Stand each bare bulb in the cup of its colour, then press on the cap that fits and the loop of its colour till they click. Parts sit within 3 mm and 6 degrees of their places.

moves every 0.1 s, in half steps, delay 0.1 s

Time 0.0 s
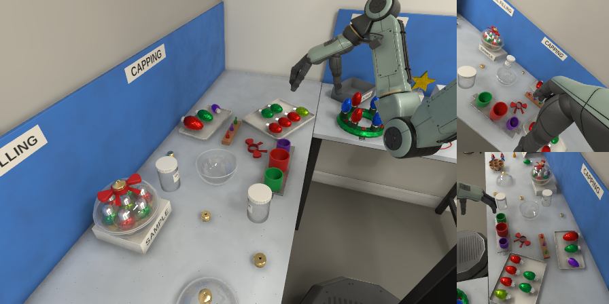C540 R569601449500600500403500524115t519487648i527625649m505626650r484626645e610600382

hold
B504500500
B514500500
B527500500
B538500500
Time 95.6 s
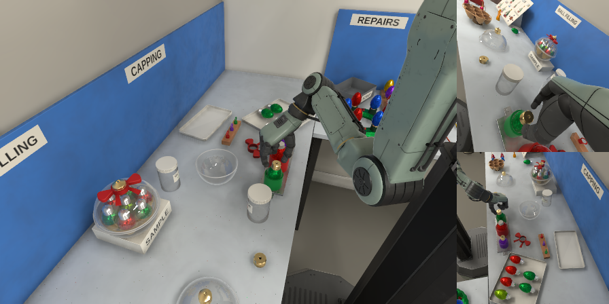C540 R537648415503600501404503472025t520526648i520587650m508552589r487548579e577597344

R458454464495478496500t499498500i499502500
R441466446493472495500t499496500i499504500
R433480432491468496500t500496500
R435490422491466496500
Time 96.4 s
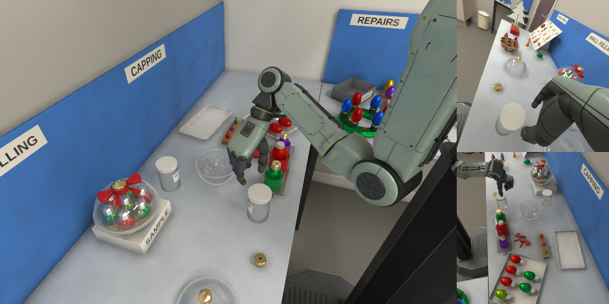C540 R515639387513599496425507434031t520522648i519591650m508553590r487548580e578597346

R478520402489466497500
R490528402491468496500
R498536404491468496500
R504544407491466496500
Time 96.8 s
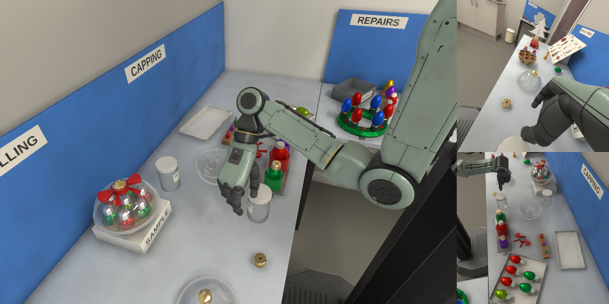C540 R511644365518598495445506417031t520522648i519591650m508553590r487548580e580597344

R510552413491466496500
R510562430491470496500
R508568449491474496500
R506558471494480497500
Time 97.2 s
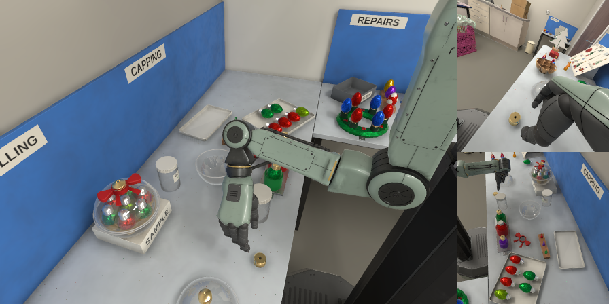C540 R514656348524597494468502405031t520522648i519591650m508553590r487548580e583597345

R502542487495486499500
R500520496
R500506500
hold
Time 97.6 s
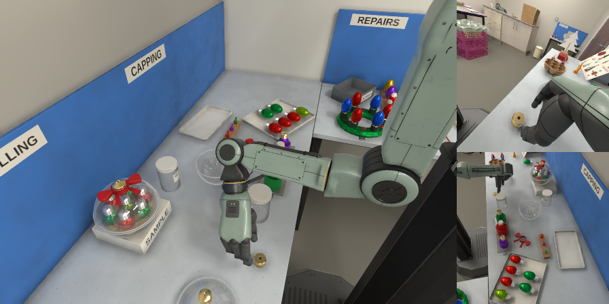C540 R514664345526596494476500403031t520522648i519591650m508553590r487548580e580597346

hold
hold
R506510499
R514522496500498500500
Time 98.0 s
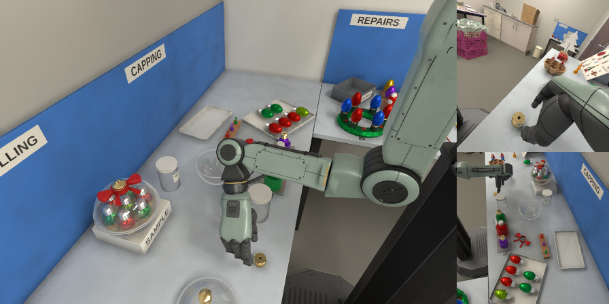C540 R514664345525597494476500403031t520522648i519591650m508553590r487548580e580597346

R519530496
R520532495
R519530496
R514522496
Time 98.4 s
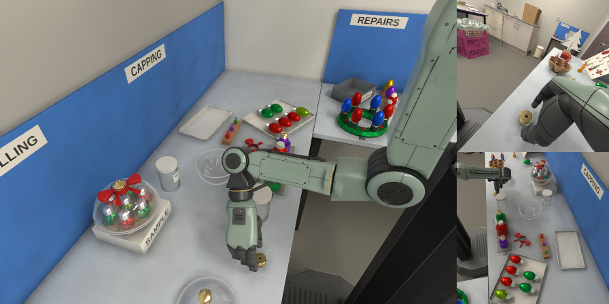C540 R518671344526596494477500403031t520522648i519591650m508553590r487548580e582597345

R508512498
hold
hold
hold
hold
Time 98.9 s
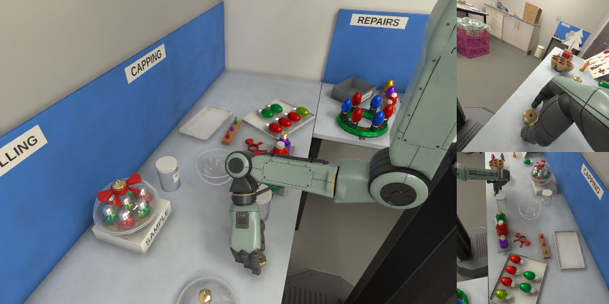C540 R520673344525597494477500403031t520522648i519591650m508553590r487548580e583597345

Rt500504500i500496500
Rt500506500i500494500
hold
Rt500504500i501494500
Rt500503500i501494500
Rt500503500i501494500
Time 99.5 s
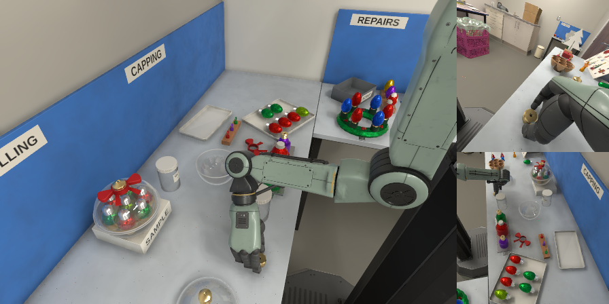C540 R520673344525597494477500403022t520527648i520585650m508553590r487548580e583597345

Rt499503500i500494500
Rt499504500i500494500
Rt500502500i500496499
Rt501508498i501491497m500500497r500500497
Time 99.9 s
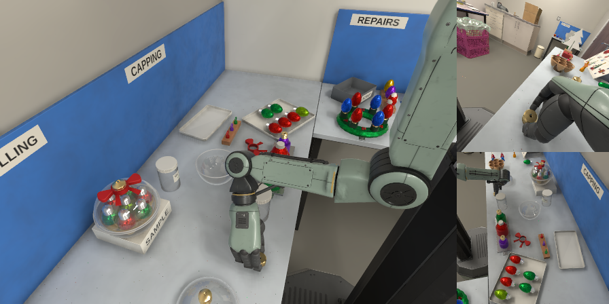C540 R520673344525597494477500403018t519529649i520580651m508553590r487548580e583597345

Rt502514497i502486496m500500496r500500496
Rt502516496i502486496
R500490500500502500500t502517496i502486496m500500496r500500496
R500474500500504500500m500500496
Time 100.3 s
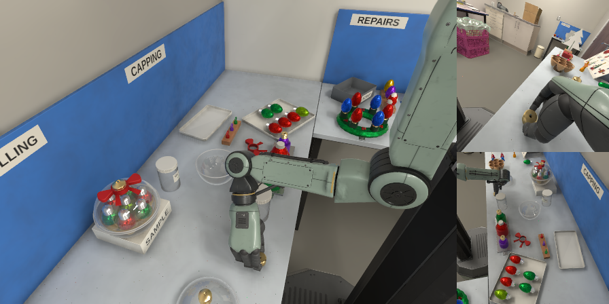C540 R520673344525597494477500403016t519530649i521578650m508553586r487548576e583597345

R497452506500512500500r500500497
R494432517500524500500m500500496r500501497
R488424532500532500500
R481426548500534500500m500500496r500501497
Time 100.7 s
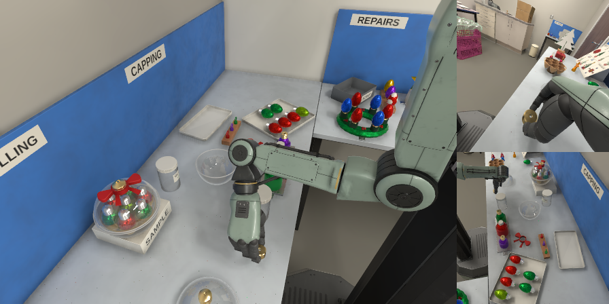C540 R519663346524597491467500406016t519530648i521578650m508553582r487549572e586596343

R475434561500536500500
R472444572501536497500m500500497r500501497
R471450579501536497500
R473456582500538500500m500501498r500501498
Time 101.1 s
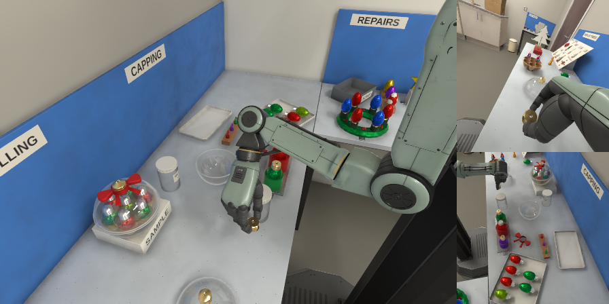C540 R514648358521597485442500418016t519530648i520578650m508553578r487550569e583597342

R478462586500538500500
R483468591502536499500
R488472592502536499500
R496474593502536499500
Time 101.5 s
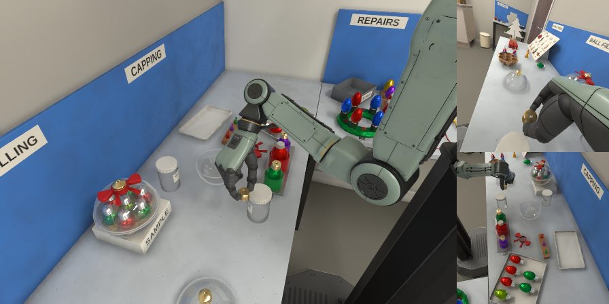C540 R509639377515597479421499438016t519530648i520578650m508554576r487551567e576597348

R505478594502536499500
R514482593502536499500
R525486592502536499500
R535488588502536499500
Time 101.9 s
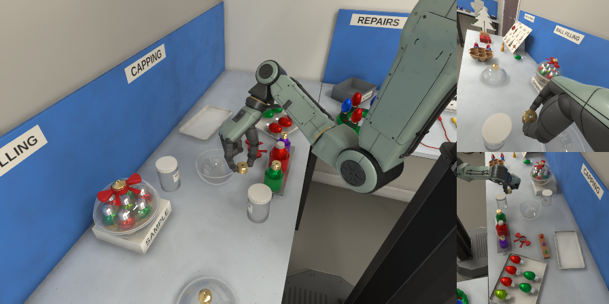C540 R509634398509597476407499463016t519530648i520578650m508554576r487551567e572597355

R544492585502536499500
R553496580502536499500
R560498576502536499500
R566500571502536499500
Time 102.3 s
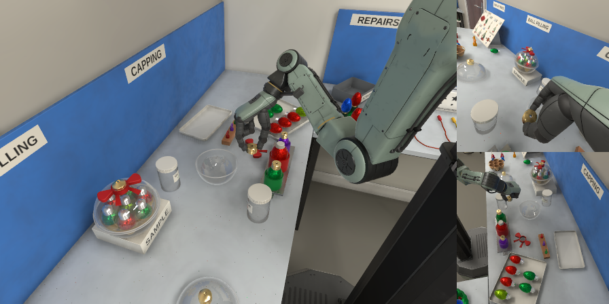C540 R518632417502597474401499490016t519530648i520578650m508554576r487551567e573596360

R570504566501536497500
R575506563501536497500
R575508558502536499500
R571512551502534499500
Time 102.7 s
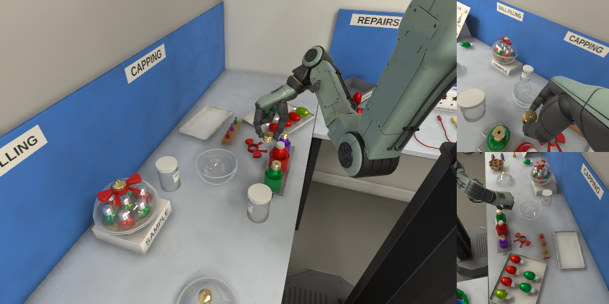C540 R533632432495596474402499518016t519530648i520578650m508554576r487551567e575596362

R560516540501528497500
R541518527501520497500
R520514514501512497500
R507508505
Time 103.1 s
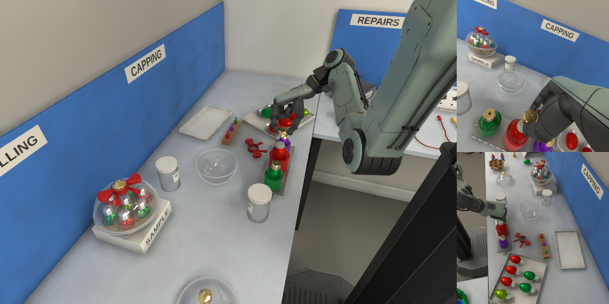C540 R546635441489596476408499539016t519530648i520578650m508554576r487551567e577596363

R500502500502500499500
R500500500
hold
hold
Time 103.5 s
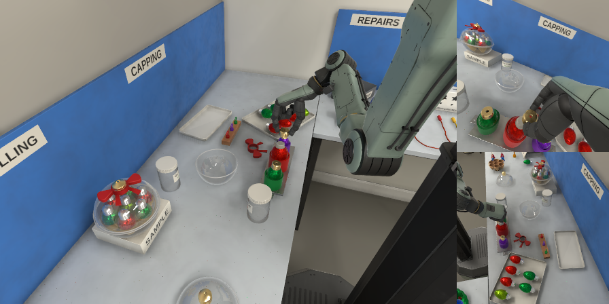C540 R547636442489597477409500541016t519530648i520578650m508554576r487551567e577596363

hold
R492516493t504525493i504478493r500501501
R486530487497500499500t504534488i505469488
R489530488r500501500
R494526494t504534488i506468487
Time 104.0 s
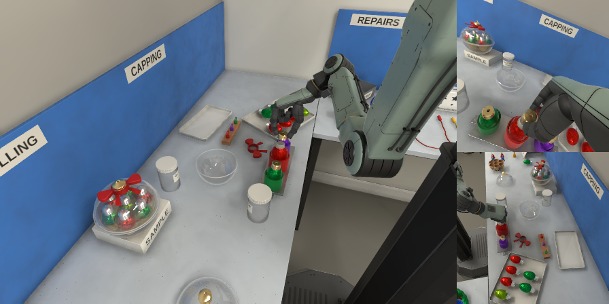C540 R545640440490596476409500540016t520531648i520578650m508554576r487552568e577596361

R496524498
R499522498
R501518497
R501516495
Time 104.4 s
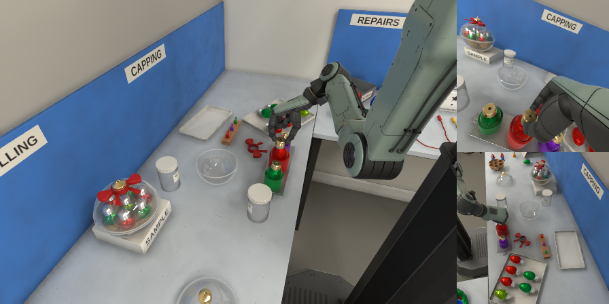C540 R544645440490596475409501541015t520532648i521578650m508554576r487552568e577596360

R501516497
R500516500
R500514500
hold
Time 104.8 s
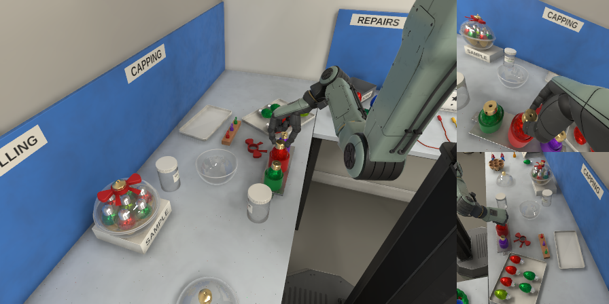C540 R545648439489596476409500540015t521532648i521578650m508554576r487552568e577596360

hold
hold
R501506497
R501500497t502525492i504475491
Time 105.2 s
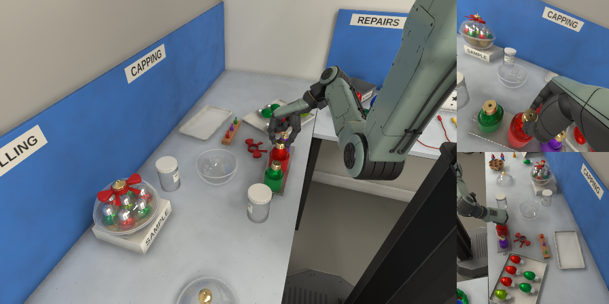C540 R545648439490596476409500540015t521532648i521578650m508554576r487552568e577596360

Rt500509498i501491498
R497502499t500499500i500501500
hold
Rt500499500
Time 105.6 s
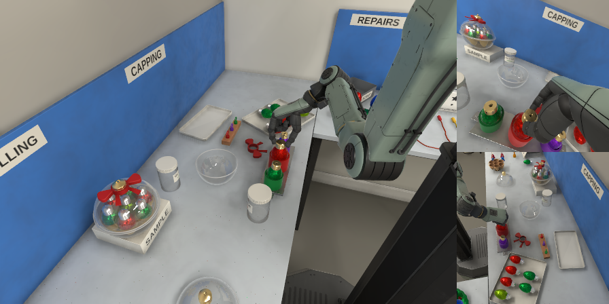C540 R545647439490596475409501540017t521531648i521579650m508554576r487552568e577596360

Ri500500499
Rt500497500i500502500
Rt500494500i499507500m500499504r500498503
Rt499492500i499510500m500500507r500499506
Rt499495500i499507500m500500507r500499506
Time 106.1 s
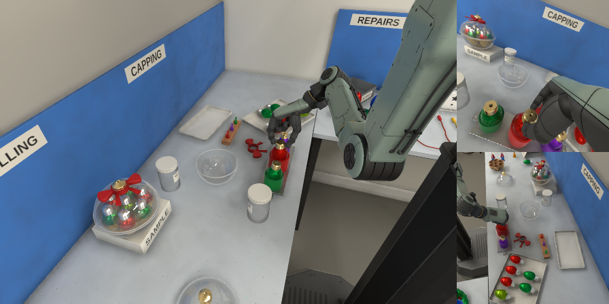C540 R544648439490596475409501541022t521527648i521583650m508554577r487552568e577596360

Rt499498500i499502500m500500507r500499507
Rt499501500m500499506r500499506
R500496500i500499500m500499505r500498505
R500482500
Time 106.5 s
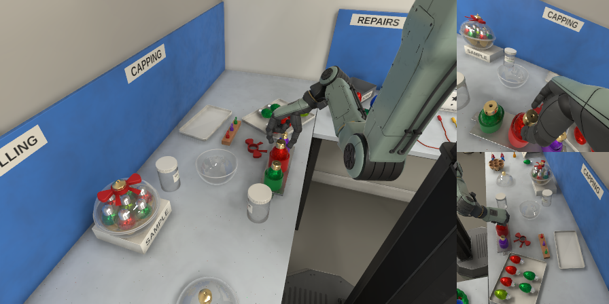C540 R544648439490596475409500541029t520523648i519589650m508553586r487550577e577596360

R498464504t500501500i500498500m500500502
R479456519503502498500t500504500i500495500r500500501
R457458538507504496500t500508500i501491500
R438474556509504495500t500510500i501490500
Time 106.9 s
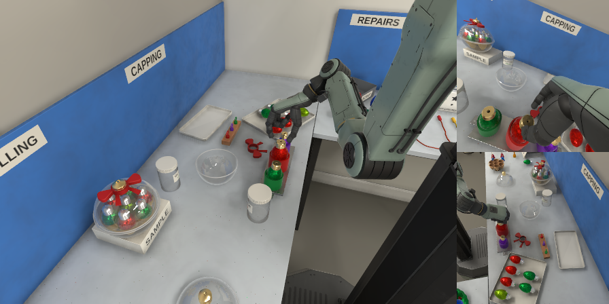C540 R543641441490597477409500541026t519524648i520587650m508552589r487548579e577596361

R429492569509504495500t500509500i500495500
R425506571510504497500t500502500i500496500
R423512570511504496500t500502500
R424518569513504495500i501496499r500500499
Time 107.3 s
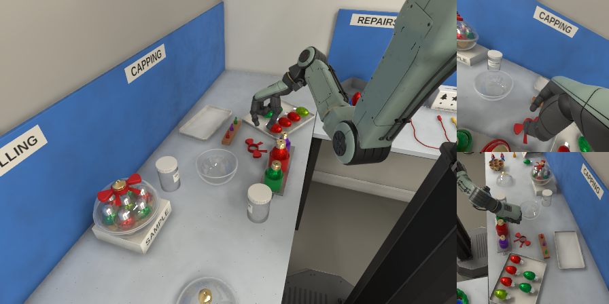C540 R528638455493598483410502544012t520534648i520579650m508552589r487549580e573594372

R427522570514506496500t501508498i502490497m500500497r500500497
R429528569512506497500t500501500i500499500m499500500r500499500
R429536566512506497500t500502500i500498500r500500501
R435544560513504495500t500506499i500495499m500500498r500501498
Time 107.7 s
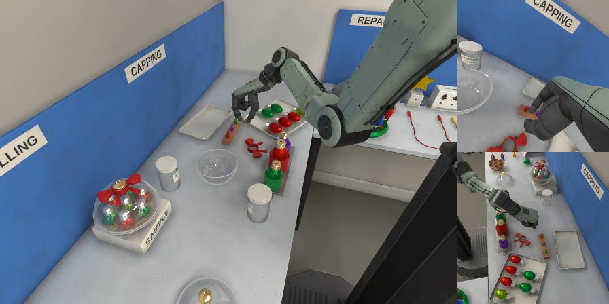C540 R511643471497600491412501547005t520538647i522572648m508552588r487548578e566590384

R446548550511504496500t499498501i499502501m500500501r500500501
R465544532511504498500i499505501r500500501
R485536513
R498522504504502500500m500500501
